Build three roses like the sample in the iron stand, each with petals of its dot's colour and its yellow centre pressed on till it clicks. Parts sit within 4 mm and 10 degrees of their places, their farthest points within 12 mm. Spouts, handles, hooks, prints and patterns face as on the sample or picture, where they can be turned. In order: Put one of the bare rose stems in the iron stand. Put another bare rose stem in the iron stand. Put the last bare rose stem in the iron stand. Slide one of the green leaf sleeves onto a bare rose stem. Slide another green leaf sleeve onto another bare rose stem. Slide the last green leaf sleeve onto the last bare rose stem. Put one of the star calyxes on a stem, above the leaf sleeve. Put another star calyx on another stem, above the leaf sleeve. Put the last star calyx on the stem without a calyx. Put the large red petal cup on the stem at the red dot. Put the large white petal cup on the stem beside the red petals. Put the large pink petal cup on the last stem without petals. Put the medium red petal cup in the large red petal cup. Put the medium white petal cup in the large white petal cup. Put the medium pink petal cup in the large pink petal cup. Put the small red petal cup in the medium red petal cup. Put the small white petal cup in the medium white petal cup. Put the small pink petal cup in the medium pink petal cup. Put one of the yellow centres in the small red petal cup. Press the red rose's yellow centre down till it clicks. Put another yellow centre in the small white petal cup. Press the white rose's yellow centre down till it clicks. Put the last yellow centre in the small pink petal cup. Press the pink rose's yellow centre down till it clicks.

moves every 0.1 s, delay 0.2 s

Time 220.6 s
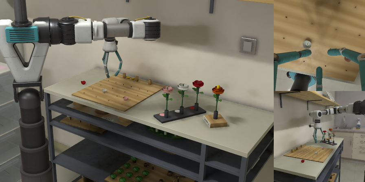C523 R460699789501600499563499422044t500472700i525514700m475514699e515611719

R452522545e471501564
R452522545
R452522545
R452523545
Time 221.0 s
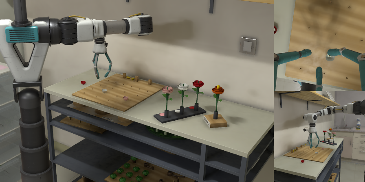C523 R446706803500600499563499422044t500472700i525514700m475514699e505611742

R453523544
R455521542
R460518537
R466515530
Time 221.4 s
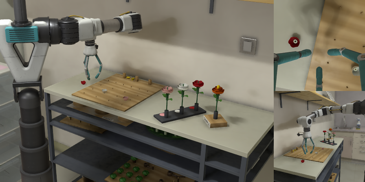C523 R430714818500600499563499422044t500472700i525514700m475514699e491615761

R475511522
R482507515e482505514
R490503508e491500507
hold
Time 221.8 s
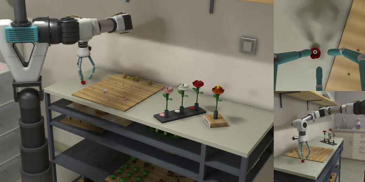C523 R421719828500600499563499422044t500472700i525514700m475514699e481618769

hold
hold
hold
hold
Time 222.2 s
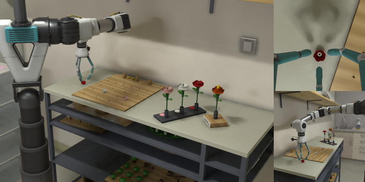C523 R420719828500600500563500422044t500472700i525514700m475514699e480617770

hold
R499498497
R500498497
hold
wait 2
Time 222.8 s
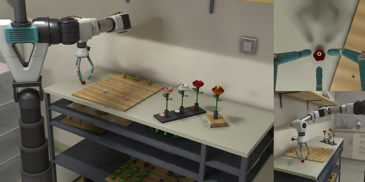C523 R420719828500600500563500422044t500472700i525514700m475514699e480617770

R498503498
R498508498
R498512498
R499512499
R499511499
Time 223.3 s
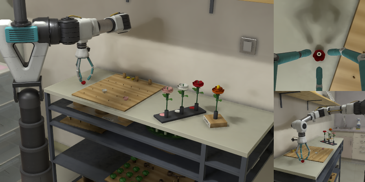C523 R419722828500600500563500422044t500472700i525514700m475514699e480618770

R499509498
R499505498
hold
R499499499
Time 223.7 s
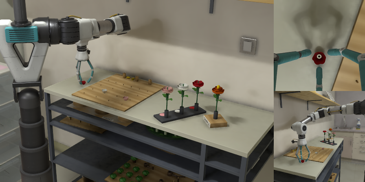C523 R419725828500600500563500422044t500472700i525514700m475514699e479620770

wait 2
Rt500506500i495498500m504498500
hold
Rt500506500i495497500m504498500
Ri497498500m504498500
Rt500502500m501499500
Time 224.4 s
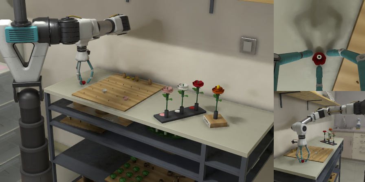C523 R419725828500600500563500422034t500477700i520512700m478512699e479620770

Rt500502499i498499499m501499500
Rt500500499i499499500m502499500
hold
Rt500501500i499499500m501500500
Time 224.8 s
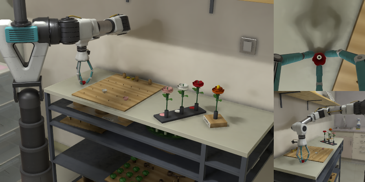C523 R419725828500600500563500422029t500480699i518511699m481511699e479620770

hold
hold
Rm501499500
R499498499
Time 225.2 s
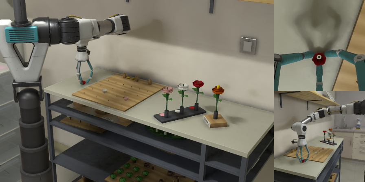C523 R419725828500600500563500422028t500480699i518510700m481511699e479620770

R499492499
R500486498
R506482494
R515481488
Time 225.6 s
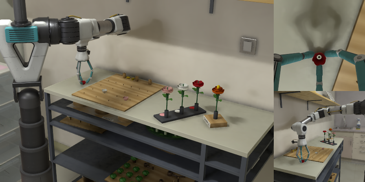C523 R419724828500600500563500422028t500480699i518510700m481511700e480619770

R530482480
R543482472
R552482466
R557482462
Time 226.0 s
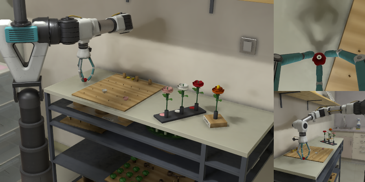C523 R425719824500600500563500422028t500480699i518510700m481511700e488616764

R558482461
R559482462m501500499
R558482462
R558482461
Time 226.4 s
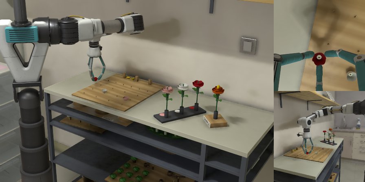C523 R445713812500600501563500422028t500480699i518510700m481511700e503613746

R558482461
R558482461
R558482461
R558482462
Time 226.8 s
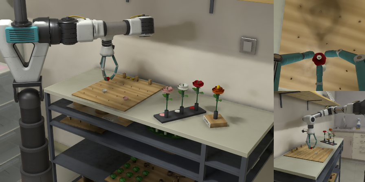C523 R467707798500600500563500422028t500480699i518510700m482511699e514612725

R558482462
R558482462i498500499
R558482461
R559482461
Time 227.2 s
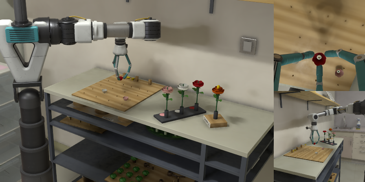C523 R485702788500600500563500422028t500480699i518510700m482511699e518611704

R559482461i499499500m501499500
R559482461
R558482462
R558482462
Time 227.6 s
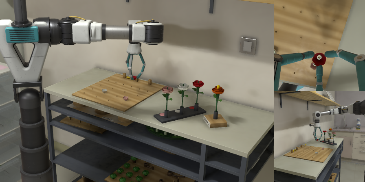C523 R505696775500600500563500422028t500480699i518511699m481511699e519609686

R558482462
R558482462
R558482462
R558482462m501500500e495520477
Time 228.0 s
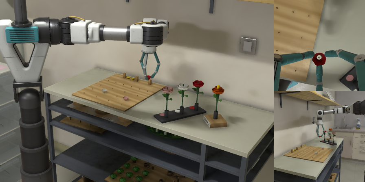C523 R527690761500600500563500422028t500480699i518510699m481511699e517607672

R558482462e495522482
R558483462e497518487
R558483462e498503493
R558482463e500498498
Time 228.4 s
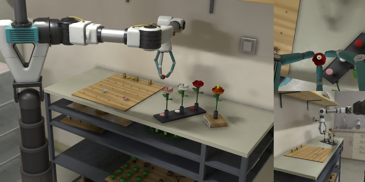C523 R545685750500600501563501422028t500480699i518510699m481511699e515612664

R556482464m501499500
R554483465
R548485469
R540487474
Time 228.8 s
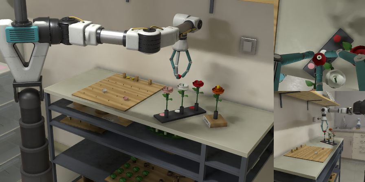C523 R567679737499600500563501422028t500480699i518510699m481511699e514610663

R529490481
R519492487
R510495493
hold
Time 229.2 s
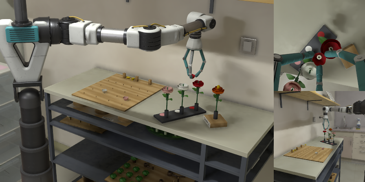C523 R579676729500600500563500422028t500480699i518510699m481511699e515608665

hold
hold
hold
hold
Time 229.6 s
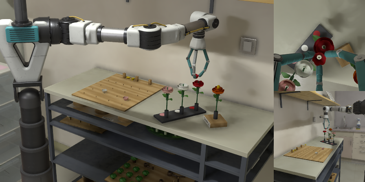C523 R580675728500600500563500422028t500480699i518510699m481511699e515608665

hold
R498499502i500499500
R497499502m501500500
Ri499499500
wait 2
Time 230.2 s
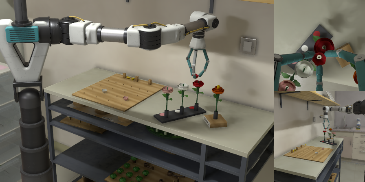C523 R580675729500600500563500422028t500480699i518510700m481511700e515608665

R503501502
R508503504
R512505506i499500500e506507522
R512506505
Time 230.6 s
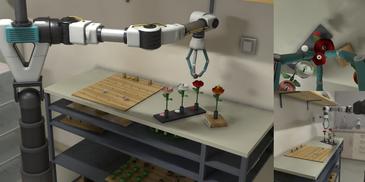C523 R581676729500600500563500422028t500480699i518510700m481511700e515608666

R508505504
R504505502
R500504501i499499499
R498505500
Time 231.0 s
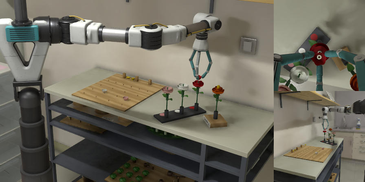C523 R585678730500600500563500422028t500480699i518511700m481511700e516609670

R498505500
R498506500i499500500
R498506500m501499499
R498507500
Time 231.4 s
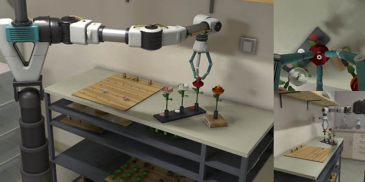C523 R585681730500600500563500422028t500480699i518511699m481511700e516610670

Ri499499500
R498502500
hold
Rm501500500
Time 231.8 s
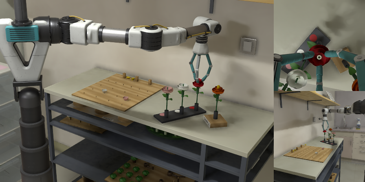C523 R585683730500600500563500422028t500480699i518510700m482511699e516611670

hold
hold
R498498500
R498497500i499500500m500499500
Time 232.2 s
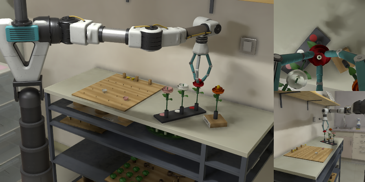C523 R585683730500600500563500422028t500480699i518510700m482511699e516611670

Rt500499500i501501500m499500500
Rt500498500i502501500m498501500
Rt500497500i503501500m498502500
Rt500496500i503502500m498501500
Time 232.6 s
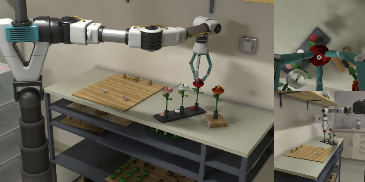C523 R585682730500600500563500422030t500479699i519511700m480511699e516610670

Ri502501500
Rt500498500
hold
R498495500t500497500i503501500m497502500
R498489500
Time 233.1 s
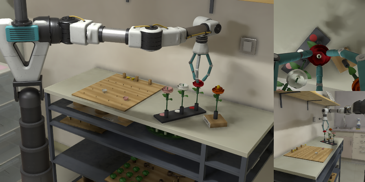C523 R585682730500600500563500422037t500475699i522513700m479512699e516610670

R494486502
R486487506
R474491512
R459497519
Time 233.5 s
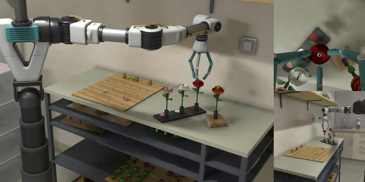C523 R584679731500600500563500422043t500472699i524514700m476514699e516609669

R446502524e498506490
R437506528e497507491
R433507530e498508494
R432508531e500506499
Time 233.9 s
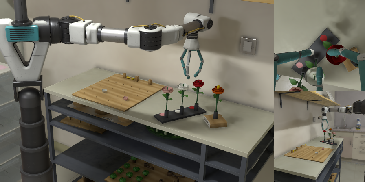C523 R568679738501600500563499422043t500472699i524514700m476514699e515610664

R432509531
R433510531
R433511531
R433513530
